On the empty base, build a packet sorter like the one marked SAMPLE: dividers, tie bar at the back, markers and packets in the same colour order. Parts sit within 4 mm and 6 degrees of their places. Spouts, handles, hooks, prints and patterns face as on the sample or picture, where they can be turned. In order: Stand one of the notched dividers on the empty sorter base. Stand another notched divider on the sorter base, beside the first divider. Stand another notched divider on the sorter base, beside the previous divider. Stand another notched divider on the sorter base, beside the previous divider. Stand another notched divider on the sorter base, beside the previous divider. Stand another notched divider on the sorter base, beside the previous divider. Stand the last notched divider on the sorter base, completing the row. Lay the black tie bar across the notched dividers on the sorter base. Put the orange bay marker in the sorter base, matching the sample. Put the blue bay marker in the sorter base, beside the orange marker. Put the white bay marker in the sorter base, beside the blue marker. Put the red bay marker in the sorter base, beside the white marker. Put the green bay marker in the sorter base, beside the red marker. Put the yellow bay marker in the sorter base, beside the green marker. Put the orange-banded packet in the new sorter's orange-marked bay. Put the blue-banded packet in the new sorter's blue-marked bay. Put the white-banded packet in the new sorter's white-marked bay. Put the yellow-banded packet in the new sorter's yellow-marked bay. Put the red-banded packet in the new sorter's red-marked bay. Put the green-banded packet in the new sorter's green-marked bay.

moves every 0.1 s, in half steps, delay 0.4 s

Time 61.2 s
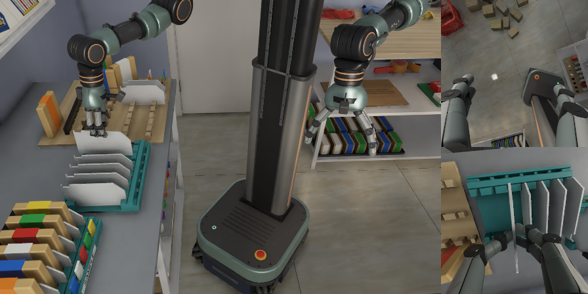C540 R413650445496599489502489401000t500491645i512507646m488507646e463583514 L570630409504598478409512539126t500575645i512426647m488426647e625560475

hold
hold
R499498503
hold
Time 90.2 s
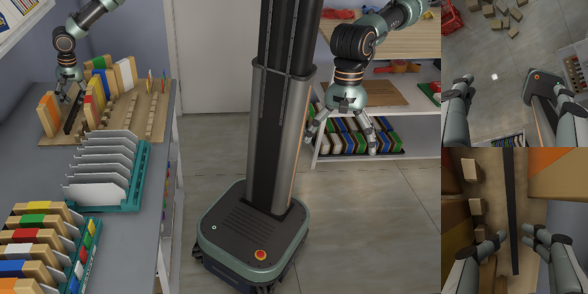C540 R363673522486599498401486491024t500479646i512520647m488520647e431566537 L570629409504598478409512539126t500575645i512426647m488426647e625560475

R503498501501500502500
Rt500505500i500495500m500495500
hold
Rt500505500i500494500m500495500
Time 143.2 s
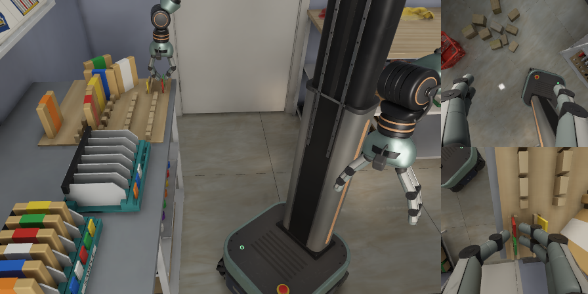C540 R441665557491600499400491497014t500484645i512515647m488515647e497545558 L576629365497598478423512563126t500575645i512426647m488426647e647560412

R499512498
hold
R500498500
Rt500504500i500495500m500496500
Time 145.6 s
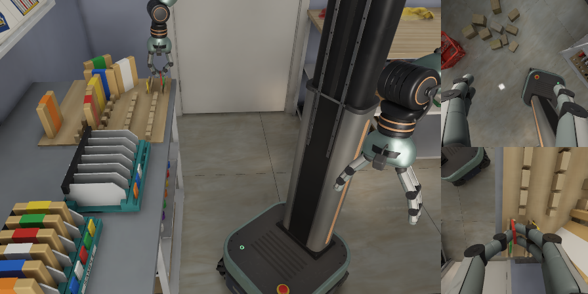C540 R441657548492600498404492473000t500491645i512508647m488508647e492536562 L576629365497597478423512563126t500575645i512426647m488426647e647560412

R501500380500406500500
R501500380500406500500
R499500381500408500500
R498500379500408500500
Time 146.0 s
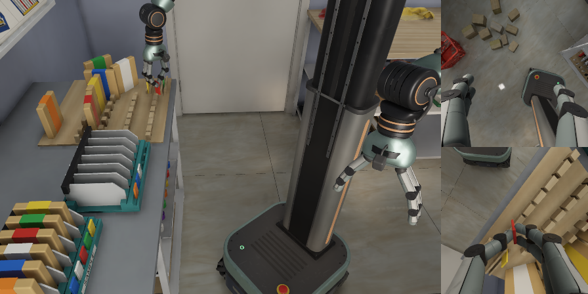C540 R440656524495600494440492421000t500491645i512508647m488508647e495545557 L576629365497598478423512563126t500575645i512426647m488426647e647560412

R498498379500408500500
R501500380500408500500
R502500382500408500500
R500500383500408500500
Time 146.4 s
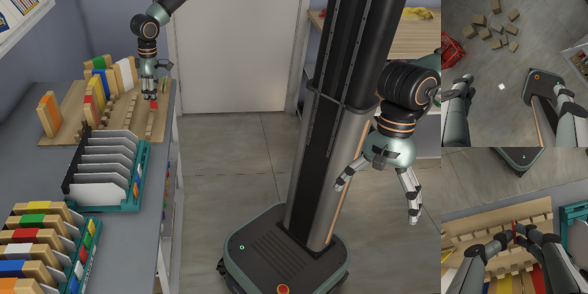C540 R440657499500600492502492400000t500491645i512508647m488508647e499562544 L576629365497597478423512563126t500575645i512426647m488426647e647560412

R499500381502406499500
R499500381502408499500
R500500383500410500500
R501502389500412500500
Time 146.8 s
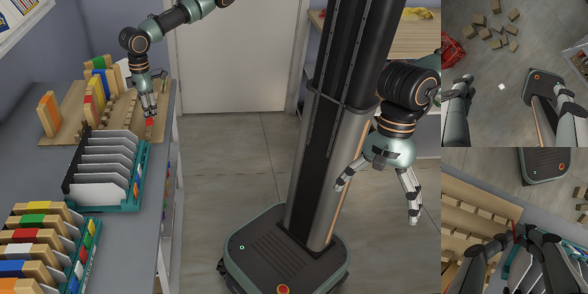C540 R440657475505600493562492422000t500491645i512508647m488508647e500576522 L576629364497598478423512563126t500575645i512426647m488426647e647560412

R502506397500418500500
R502516428500442500500
R501522460498466501500
R500516487
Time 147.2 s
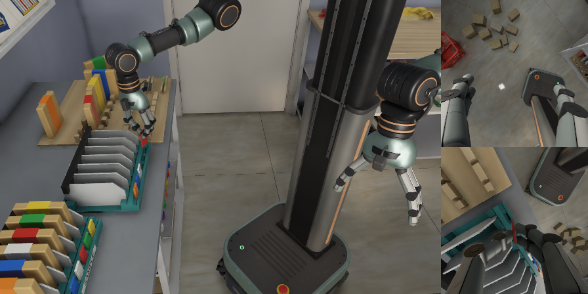C540 R440657451508600498596492475000t500491645i512508647m488508647e498582496 L575630364498598478423512563126t500575645i512426647m488426647e647560412

R501506497
R501500502500500500500
hold
R501498502
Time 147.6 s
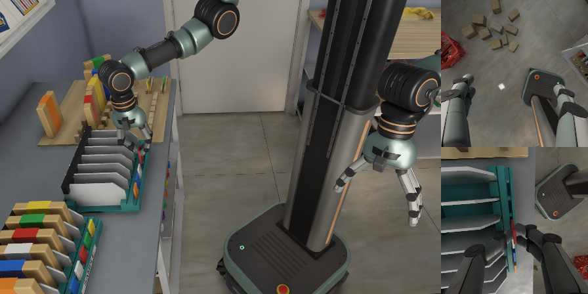C540 R440661440509600501600491504000t500491645i512508647m488508647e497581485 L575630364497598478423512563126t500575645i512426647m488426647e647560412

hold
hold
R502498504
R501498506
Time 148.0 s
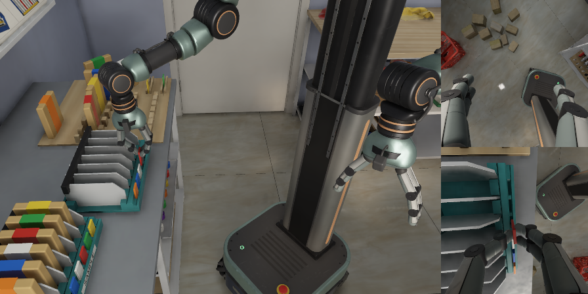C540 R440661440509600501600491504000t500491645i512508647m488508647e497581484 L576630364497598478423512563126t500575645i512426647m488426647e647560412

hold
hold
hold
R500502500501506502500
R497506499501512502500
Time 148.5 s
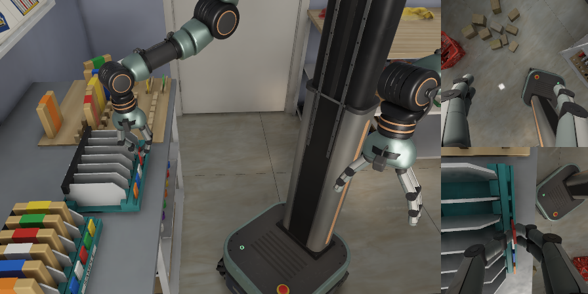C540 R440661441509600501600491504000t500491645i512508647m488508647e497581485 L576630364497598478423512563126t500575645i512426647m488426647e647560412

R497512499500510500500
R498518501500506500500
R501522502
R503524501
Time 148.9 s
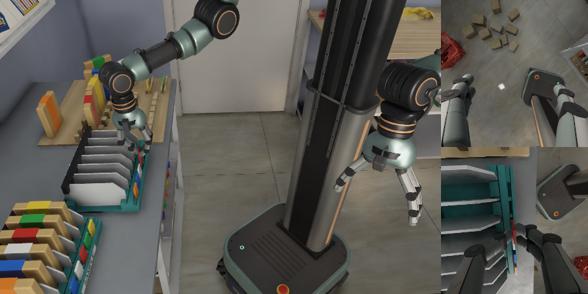C540 R439662440508600501600492500000t500491645i512508647m488508647e496581485 L576630364497598478423512563126t500575645i512426647m488426647e647560412

R501522502
R501522502
R500512500
hold
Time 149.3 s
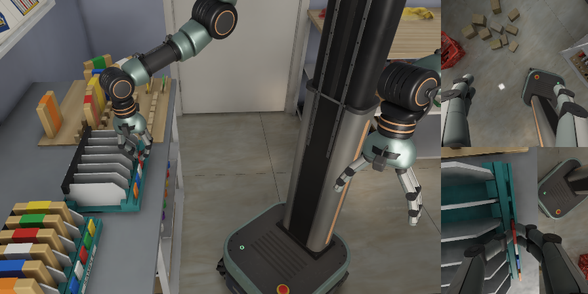C540 R439666440508600501600492497000t500491645i512508647m488508647e495581483 L575630364497598478423512563126t500575645i512426647m488426647e647560412

hold
hold
hold
hold
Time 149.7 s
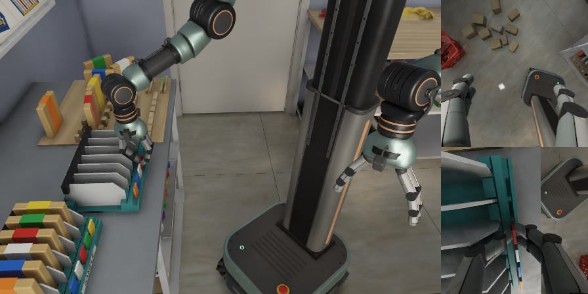C540 R439670440508600501600492498000t500491645i512508647m488508647e494580482 L575630364497598478423512563126t500575645i512426647m488426647e647560412

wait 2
Rt500505498i500496498m500496498
Rt500499500i500499500m500499500
Rt500498500i500501500m500502500
Rt500498500i500503500m500503500
Rt500497500i500504500m500504500
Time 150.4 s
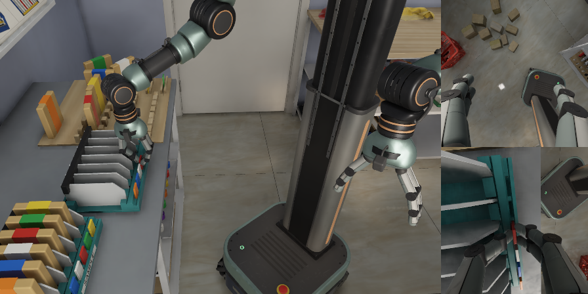C540 R439670440508600501600492498000t500491645i512508647m488509647e494580482 L575630364497598478423512563126t500575645i512426647m488426647e647560412

Rt500495500i500506500m500505500
Rt500496500
hold
hold
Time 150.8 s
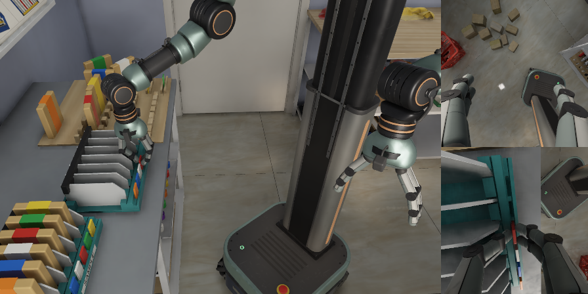C540 R439670440508600501600492498006t500488646i512510647m488511647e494580482 L575630364497598478423512563126t500575645i512426647m488426647e647560412

hold
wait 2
R502474499
R501448502
R501424506500504500500
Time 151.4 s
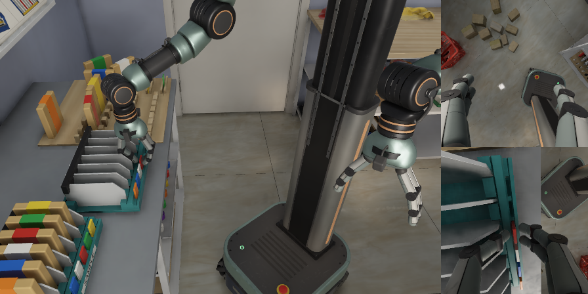C540 R439670440508600501600492498014t500484646i512515647m488515647e494580482 L575630364497598478423512563126t500575645i512426647m488426647e647560412

R502416514500510500500
R503422534499522498500
R501442557499536498500
R500470584500556500500
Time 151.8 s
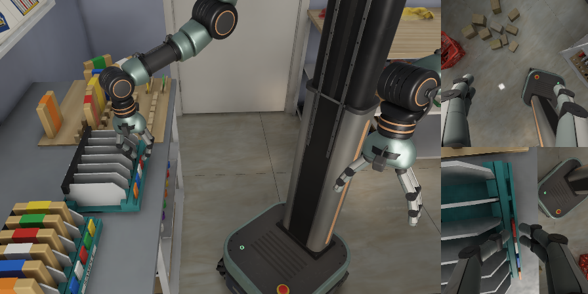C540 R439658441508600501600492496014t500484646i512515647m488515647e496581485 L575630364498598478423512563126t500575645i512426647m488426647e647560412

R500494604500570500500
R502508616499578498500
R501512619499580498500
R503512614500580500500
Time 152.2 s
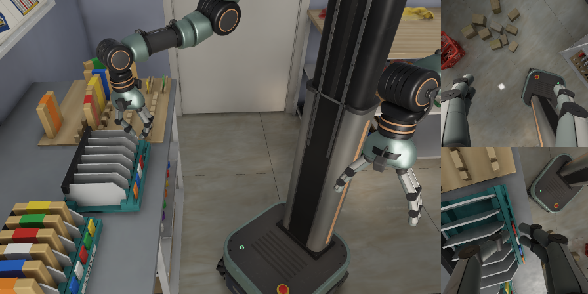C540 R439649454508600498594492466014t500484646i512515647m488515647e498582499 L575630364497598478423512563126t500575645i512426647m488426647e647560412

R503514614500580500500
R502512616500582500500
R502512616500580500500
R502512612500578500500
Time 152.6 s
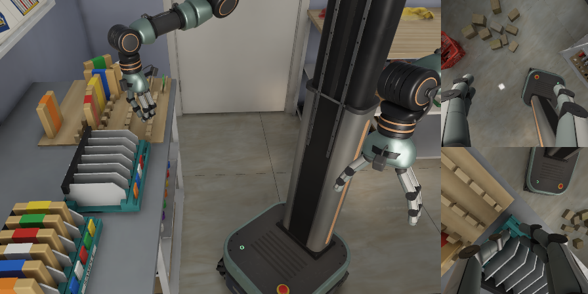C540 R439651474506600494567492426014t500484646i512515647m488515647e498575524 L575629365497598478423512563126t500575645i512426647m488426647e647560412

R503514614500580500500
R501514615500580500500
R502512612500580500500
R502512612500580500500
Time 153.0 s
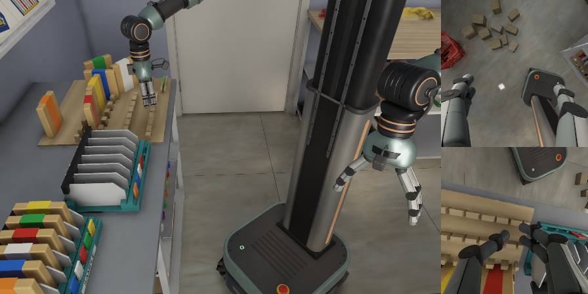C540 R440654501501600492509492401014t500484646i512515647m488515647e497561545 L576629365497598478423512563126t500575645i512426647m488426647e647560412

R502512612500580500500
R503512614500580500500
R503512614500580500500
R502512612500578500500
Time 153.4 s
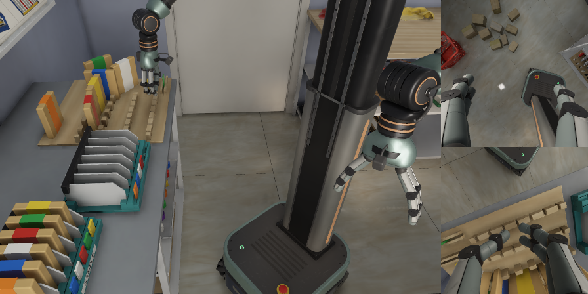C540 R440657521497600492460491409014t500484646i512515647m488515647e495547556 L576629365497598478423512563126t500575645i512426647m488426647e647560412

R502512612503578501500
R501514606503574501500
R503516596500568500500
R502520570500552500500
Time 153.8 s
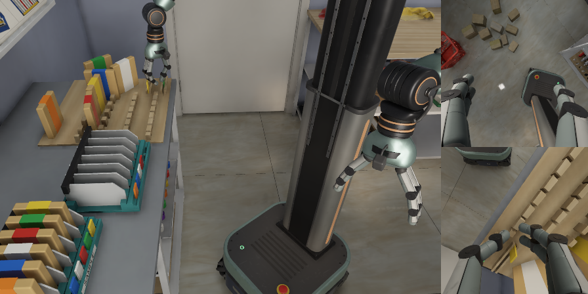C540 R440660548493600495413491451014t500484646i512515647m488515647e494540560 L576629365497598478423512563126t500575645i512426647m488426647e647560412

R502522546502534499500
R500516520502514499500
hold
R501498497501500502500
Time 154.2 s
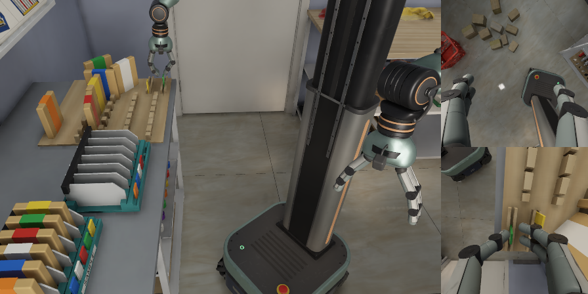C540 R440664566492600498401491492014t500484646i512515647m488515647e495543559 L576629365497597478423512563126t500575645i512426647m488426647e647560412

hold
hold
hold
hold
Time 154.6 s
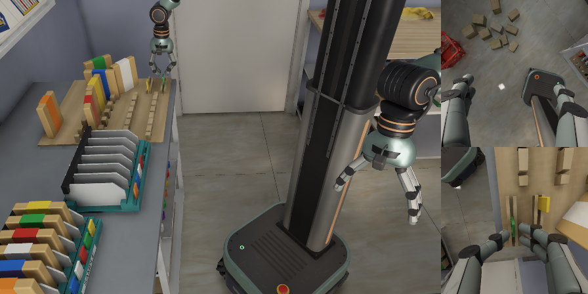C540 R440665568491600499400491496014t500484646i512515647m488515647e495546557 L575629365497598478423512563126t500575645i512426647m488426647e647560412

R501498497
hold
hold
R501498497
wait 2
R501508497
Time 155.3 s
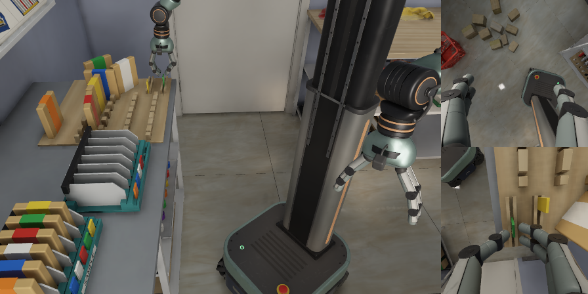C540 R440665568491600499400491496014t500484646i512515647m488515647e495546557 L576629365497597478423512563126t500575645i512426647m488426647e647560412

R501518497
R501522497502502499500
R502518499
R502510499
R502504499
hold
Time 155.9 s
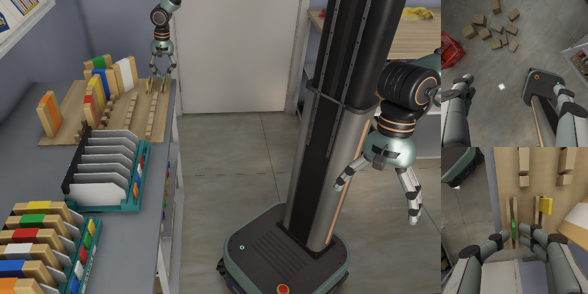C540 R440668567492600499400491496014t500484646i512515647m488515647e496550555 L576629365497598478423512563126t500575645i512426647m488426647e647560412

Rt500505500i500495500m500495500
Ri500494500m500494500
Rt500505500i500494500m500494500
Rt500505500i500493500m500494500
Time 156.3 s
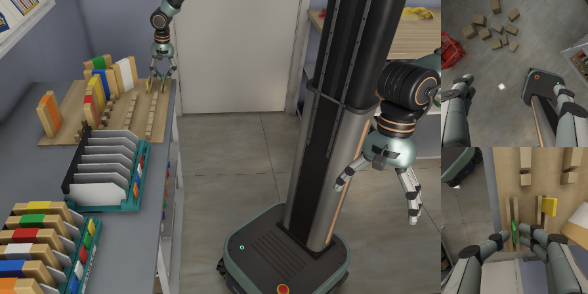C540 R441670567492600500400492497014t500484646i512515647m488515647e496552553 L576629365497598478423512563126t500575645i512426647m488426647e647560412

Rt500505500i500494500m500494500
Rt500502499i500497499m500498499
Rt500506497i500495497m500495497
Rt500510494i500492495m500493495
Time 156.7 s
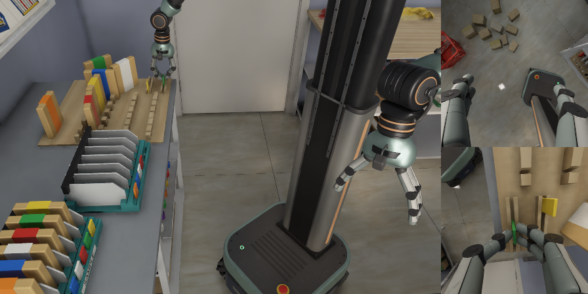C540 R441670567492600500400492497003t500489646i512509647m488509647e496552553 L576629365497597478423512563126t500575645i512426647m488426647e647560412

Rt500511494m500492496
Rt500511495i500491496m500492497
hold
hold
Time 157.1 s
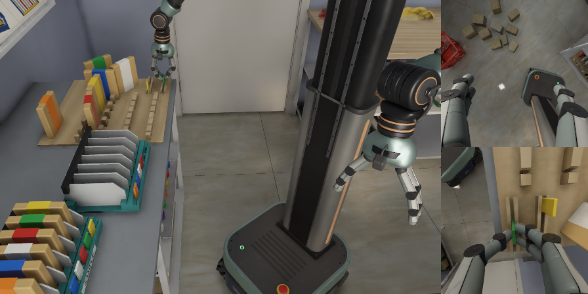C540 R441670567492600500400492497000t500490645i512507647m488508646e496552553 L576629365497598478423512563126t500575645i512426647m488426647e647560412

R500472500
R500446496500496500500
R500432478500482500500
R501438451500464500500
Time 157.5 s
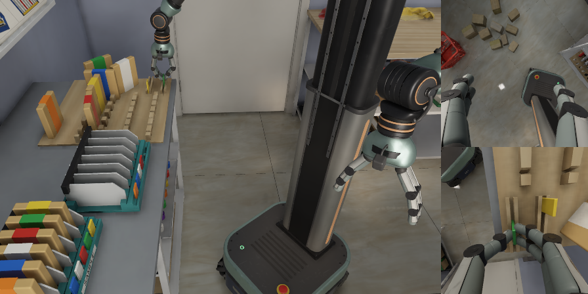C540 R441670567492600500400492497000t500490645i512507647m488508647e496552553 L576629365497598478423512563126t500575645i512426647m488426647e647560412

R502456420499440498500
R501478394499422498500
R498492384500412500500
R499498381498408501500
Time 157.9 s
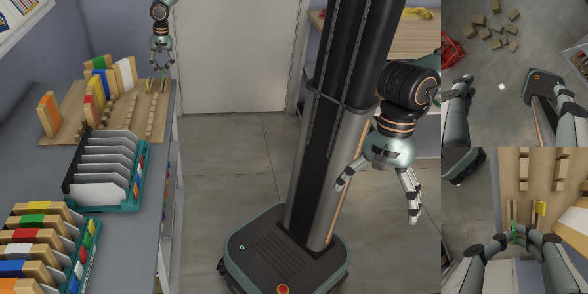C540 R440659563491600499402491484000t500490645i512507647m488508647e493537562 L576629365497597478423512563126t500575645i512426647m488426647e647560412

R499500381498408501500
R499500381497410499500
R498498379500408500500
R498498379500408500500
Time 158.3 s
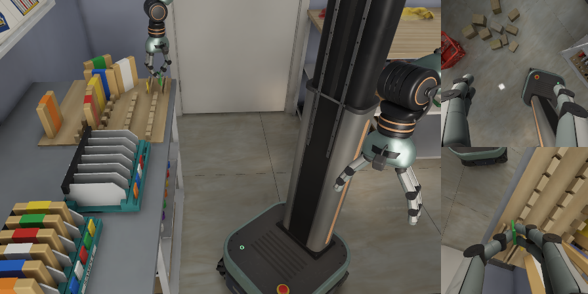C540 R440656540494600494428492431000t500490645i512507647m488508647e492537561 L575629365498598478423512563126t500575645i512426647m488426647e647560412

R499498381500408500500
R498500379500408500500
R499500381500410500500
R501500380498408501500
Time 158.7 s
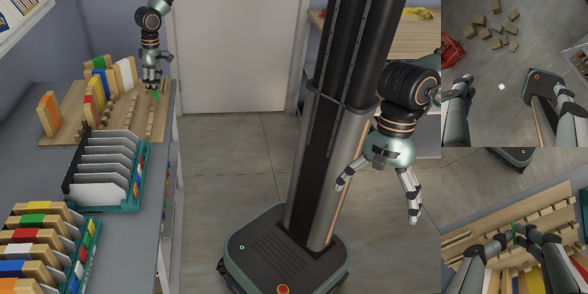C540 R440656516499600492485492402000t500490645i512507647m488508647e495551554 L576629365497597478423512563126t500575645i512426647m488426647e647560412

R500498378498406501500
R499500381500406500500
R499500381500408500500
R499500381500408500500
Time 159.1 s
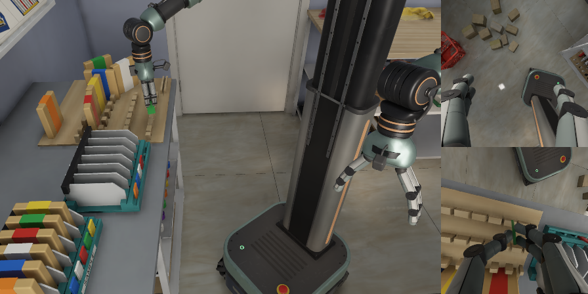C540 R439656491504600492548491413000t500490645i512507647m488508647e498568537 L576629364498598478423512563126t500575645i512426647m488426647e647560412

R501502389500414500500
R500506398500420500500
R501516431500444500500
R501522460498466501500
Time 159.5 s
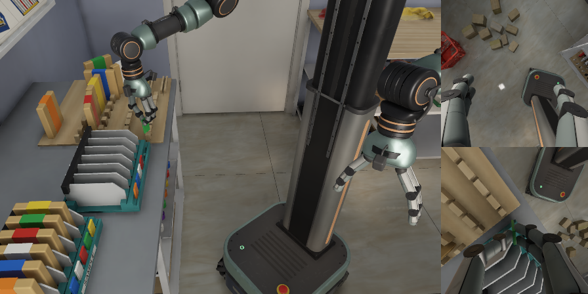C540 R439657467508600496591491460000t500490645i512507647m488508647e498579512 L575630364498598478423512563126t500575645i512426647m488426647e647560412

R501516484
hold
R499498503501500502500
hold
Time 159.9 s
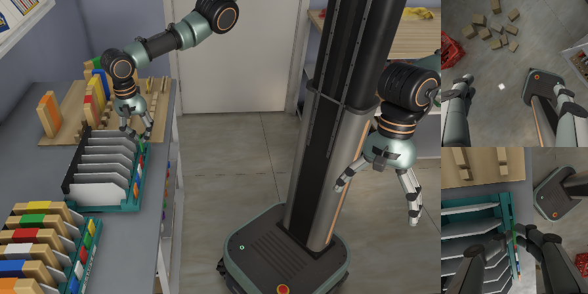C540 R439660451510600500600490502000t500490645i512507647m488508647e497582494 L575630364497598478423512563126t500575645i512426647m488426647e647560412

hold
R503500501
hold
R501504502500502500500
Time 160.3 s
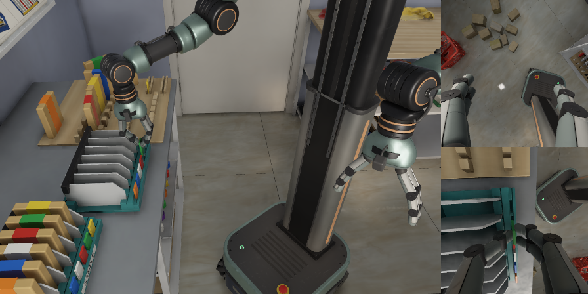C540 R439661450509600500600491504000t500490645i512507647m488508647e497582493 L576630364497598478423512563126t500575645i512426647m488426647e647560412

R501514502500504500500
R501524502498504501500
R501528502
R501528502
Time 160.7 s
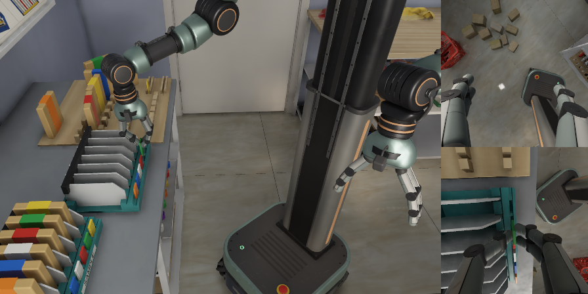C540 R439661450509600500600491504000t500490645i512507647m488508647e497582493 L576630364497598478423512563126t500575645i512426647m488426647e647560412

R503528501
R503522501
R503510501
hold
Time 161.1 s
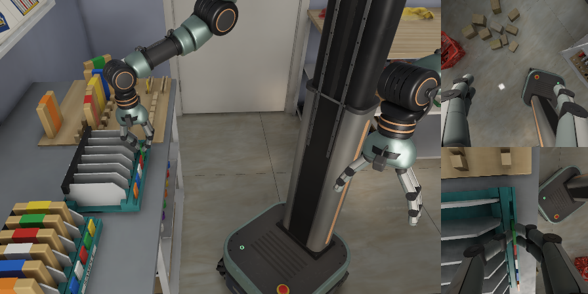C540 R439667450509600500600491502000t500490645i512507647m488508647e496581492 L575630364497598478423512563126t500575645i512426647m488426647e647560412

hold
hold
hold
R501498502
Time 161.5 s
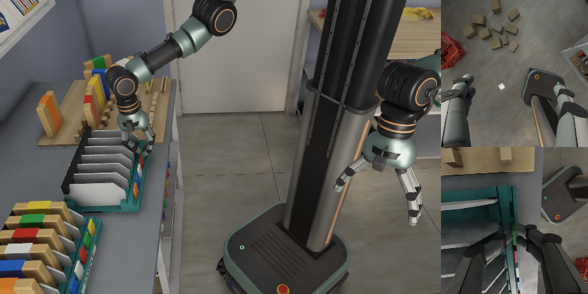C540 R439670450509600500600491502000t500490645i512507647m488508647e495581491 L576630364497598478423512563126t500575645i512426647m488426647e647560412

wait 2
R501500502t500505498i500496499m500496498
Rt500500499i500499500m500499500
R501498502t500498500i500501500m500502500
Rt500497500i500503500m500503500
Rt500497500i500504500m500504500
Rt500496500i500506500m500505500
hold
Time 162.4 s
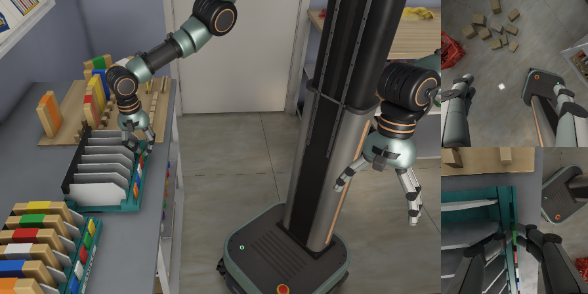C540 R439670450509600500600491502002t500489645i512508647m488508647e495581491 L576630364497598478423512563126t500575645i512426647m488426647e647560412

Rm500503500
hold
hold
hold
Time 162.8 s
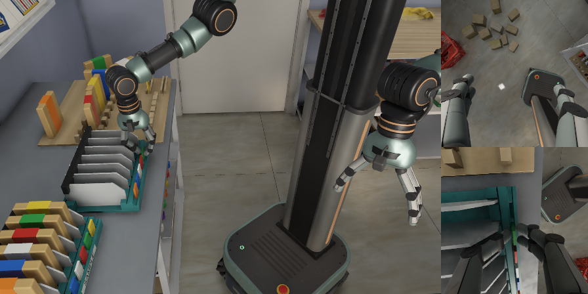C540 R439670451509600500600491502011t500485645i512513647m488513647e495581491 L575630364497598478423512563126t500575645i512426647m488426647e647560412

hold
R501476502
R502450504500504500500
R500430513500512500500
R498426528500522500500
R494440554500542500500
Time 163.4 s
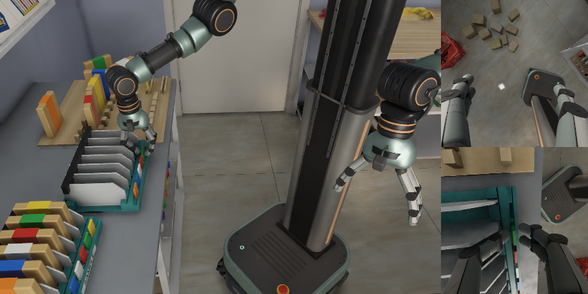C540 R439670451509600500600491502014t500484645i512515647m488515647e496581492 L575630364497598478423512563126t500575645i512426647m488426647e647560412

R491464575501560497500
R488488596501578497500
R486504606500588500500
R489510612500594500500
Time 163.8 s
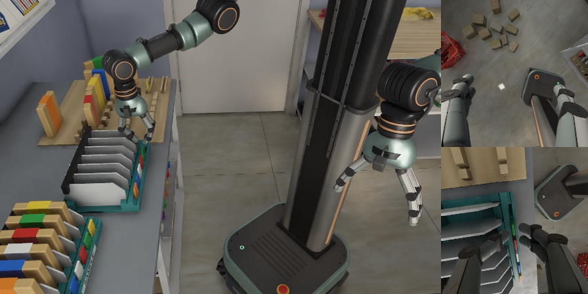C540 R438655456508600498599492486014t500484645i512515647m488515647e498581501 L576630364497598478423512563126t500575645i512426647m488426647e647560412

R488510614500596500500
R487508612500596500500
R487508612500596500500
R488508614500596500500
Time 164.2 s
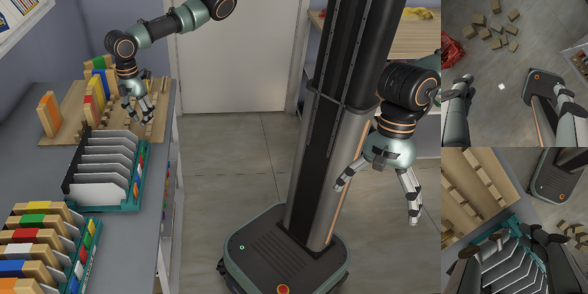C540 R436654474507600495579491439014t500484645i512515647m488515647e496575523 L575630364497598478423512563126t500575645i512426647m488426647e647560412

R489510613500596500500
R489510612500596500500
R488508610500594500500
R487508612502596499500
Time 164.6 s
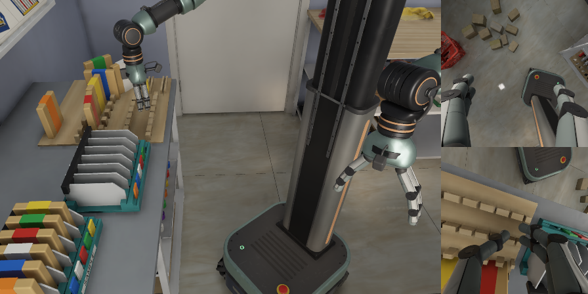C540 R433656500501600491515491401014t500484645i512515647m488515647e494563541 L576629364497598478423512563126t500575645i512426647m488426647e647560412

R487508608500594500500
R488510610500596500500
R488508610503596501500
R490510604503590501500
